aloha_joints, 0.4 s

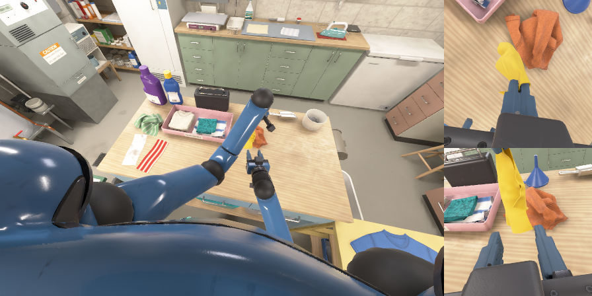R joints -28 -19 124 -22 -41 23, 489 -62 208, 90 20 -39, 21 -98 -1, 44. L joints -29 37 92 -10 -112 59, 604 -30 291, 31 2 -95, 55 -82 17, 2. Torso joints 839. Base. Camera 97 14 850, 52 11 -85, 21 -98 0
[-0.503, 0.641, 1.601, -0.181, -1.962, 1.030, 0.02, -0.482, -0.326, 2.161, -0.377, -0.709, 0.405, 0.47, 0.839, 0.000, 0.000, 0.000]

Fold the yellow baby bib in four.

[-0.503, 0.641, 1.601, -0.181, -1.962, 1.031, 0.00, -0.578, -0.225, 2.123, -0.603, -0.897, 0.638, 0.44, 0.839, 0.000, 0.000, 0.000]
